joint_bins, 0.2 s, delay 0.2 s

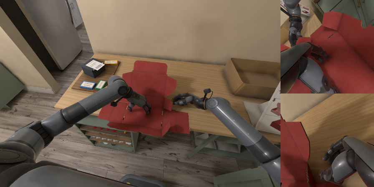R joints 20 47 -34 97 85 -41 52, 575 -103 841, -19 90 -40, 91 1 -40, 24, tips 17 27 124, 25 67 125, 6 67 125, -13 40 67. L joints 21 43 -35 111 71 -70 -44, 480 98 818, 3 -1 -100, -5 100 -1, 83, tips 17 3 124, 28 -96 125, 6 -98 124, -13 -40 66. Torso joints 657. Base. Head 12 50. Camera 123 17 1408, 63 13 -77, 21 -98 0

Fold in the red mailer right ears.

128 126 125 131 121 130 135 90 128 125 128 128 130 128 128 130 128 128 128 128 128 128 128 128 128 128 128 234 128 128 128 128 128 128 128 128 128 128 128 128 128 128 128 128 128 128
